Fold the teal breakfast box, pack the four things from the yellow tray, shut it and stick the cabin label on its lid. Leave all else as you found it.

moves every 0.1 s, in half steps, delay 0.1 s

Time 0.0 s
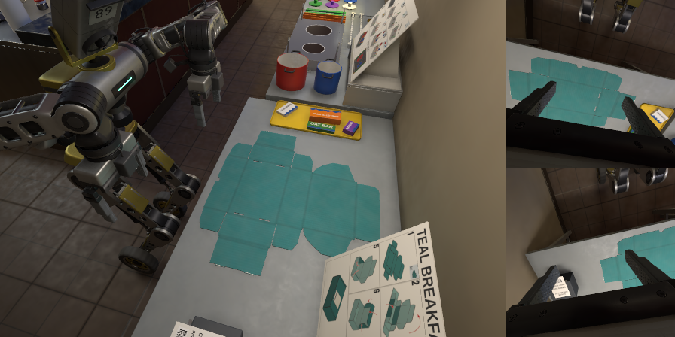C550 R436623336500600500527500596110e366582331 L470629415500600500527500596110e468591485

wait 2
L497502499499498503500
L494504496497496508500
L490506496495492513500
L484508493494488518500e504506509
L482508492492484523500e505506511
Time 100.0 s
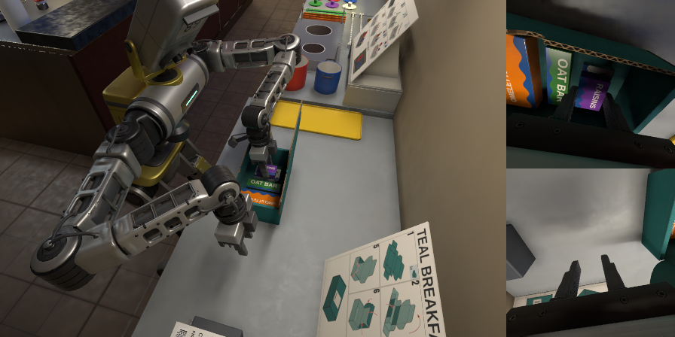C550 R497662329520598495524500597035e422621301 L513683407520598495524500597043e529612475

L500498500500500500512
hold
L500500500
hold
L496478500
L490438502e494462507
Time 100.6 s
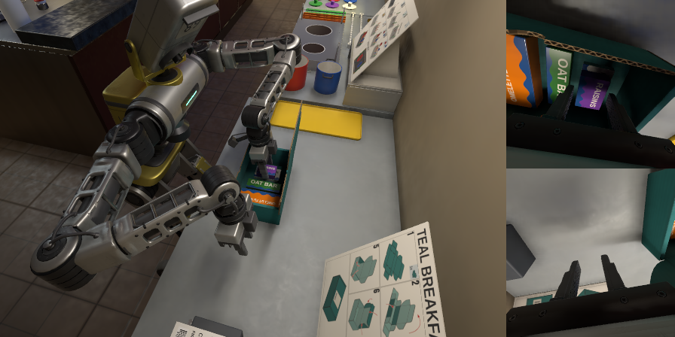C550 R497662329520598495524500597035e422621301 L513683407520598495524500597055e529611475

L487412510497498503500e492450523
L488412518492492507500e493458540
L492434527488486513500e496478560
L495460535482482520500
L497478540479478524500
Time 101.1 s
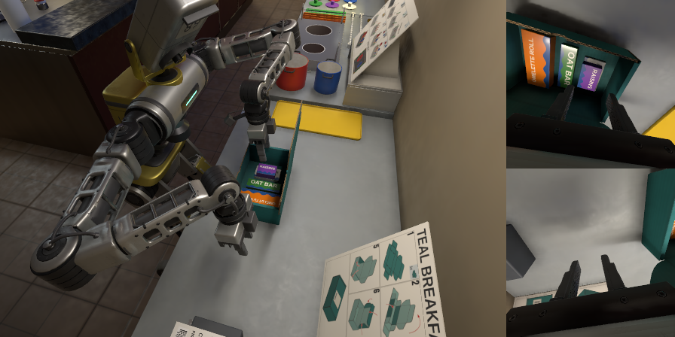C550 R497662329520598495524500597035e422621301 L510663412514598489516508598055e527604488

L500486541479478524500
L501486540479478524500
L500486541479476524500
L500484541479476524500
L501484540479478524500
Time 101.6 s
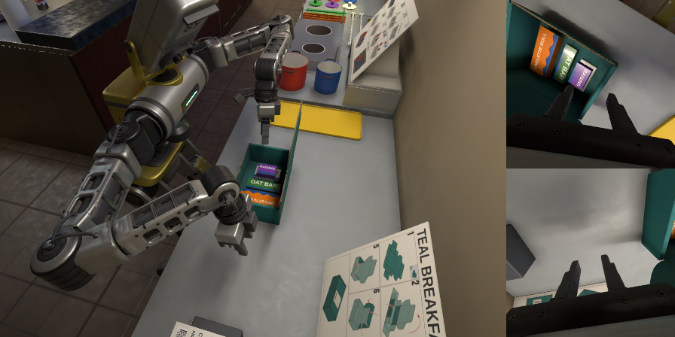C550 R497662329520598495524500597035e422621301 L510659423497596471491529595055e523611512

L503484540479478524500
L501484540479478524500
L501482540479478524500
L503482540479478524500
L502488532486482519500
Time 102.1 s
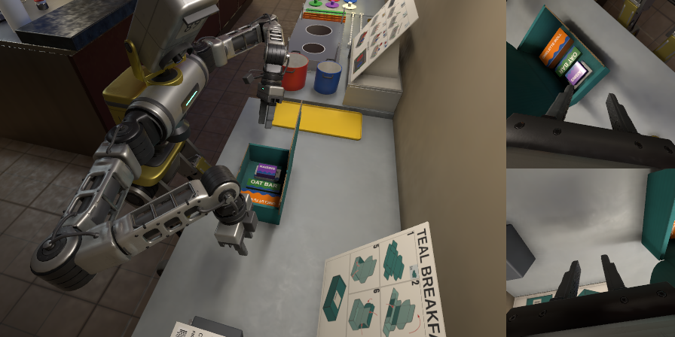C550 R497662329520598495524500597035e422621301 L510654434485586451465542584055e509618534

L502494514493492509500
L501498502499498503500
hold
hold
B495500500
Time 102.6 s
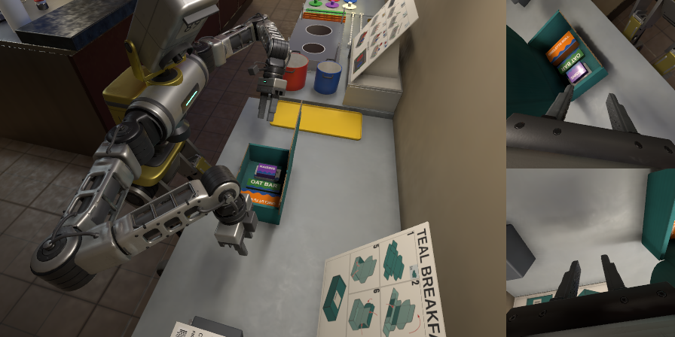C550 R497662329520598495524500597035e422621301 L511653437483582446457543579055e507619537

B484500500
B468500500
B454500500
B447500500
B447500500
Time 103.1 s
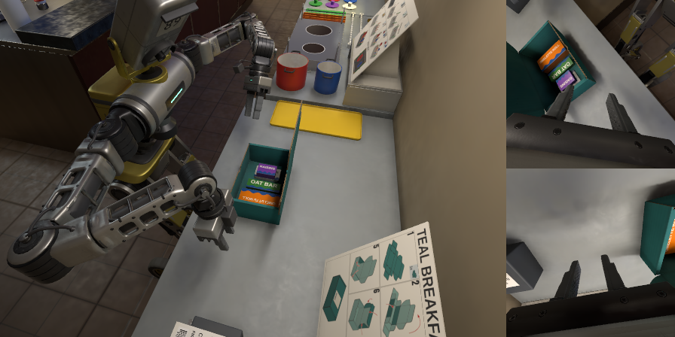C550 R483662333520598495524500597035e410621304 L496653441483582446457543579055e495619540

B454500500
B467500500
L502502499 B484500500
hold
hold
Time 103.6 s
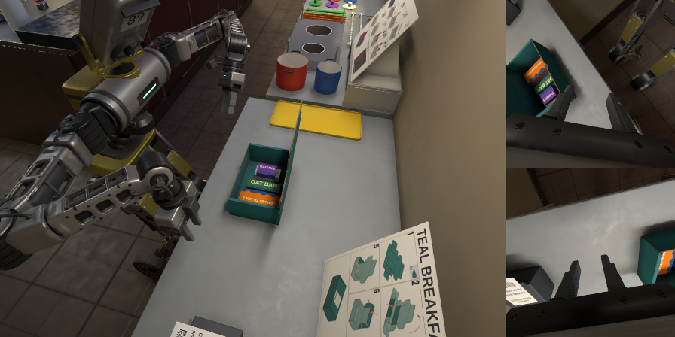C550 R465662338520598495524500597035e390621310 L479653445483582446457543579055e475619545

hold
hold
hold
L533496502491490510515
L564490504482482520500
